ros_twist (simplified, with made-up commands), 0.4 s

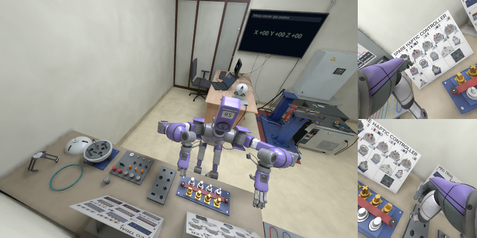R 531 -196 243, 0 1 -100, 100 0 0, 35, tips 15 22 124, 24 72 125, 6 72 125, -10 40 66. L 531 204 243, 0 0 -100, -100 0 0, 96, tips 15 36 107, 21 -130 107, 4 -130 108, -13 -131 105. Base. Camera 957 -153 1000, -76 -18 -63, -27 96 6

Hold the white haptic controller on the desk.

right_twist: {linear: {x: 0.000, y: 0.000, z: 0.000}, angular: {x: 0.00, y: 0.00, z: 0.00}}
right_gripper: {position: 0.035}
right_thumb: {thumb_x: 0.000, thumb_y: 0.000, thumb_z: 0.000}
right_index: {index_x: 0.000, index_y: 0.000, index_z: 0.000}
right_middle: {middle_x: 0.000, middle_y: 0.000, middle_z: 0.000}
right_ring: {ring_x: 0.000, ring_y: 0.000, ring_z: 0.000}
left_twist: {linear: {x: 0.000, y: 0.000, z: 0.000}, angular: {x: 0.00, y: 0.00, z: 0.00}}
left_gripper: {position: 0.096}
left_thumb: {thumb_x: 0.000, thumb_y: 0.000, thumb_z: 0.000}
left_index: {index_x: 0.000, index_y: 0.000, index_z: 0.000}
left_middle: {middle_x: 0.000, middle_y: 0.000, middle_z: 0.000}
left_ring: {ring_x: 0.000, ring_y: 0.000, ring_z: 0.000}
cmd_vel: {linear: {x: -0.009, y: 0.059}, angular: {z: 0.208}}
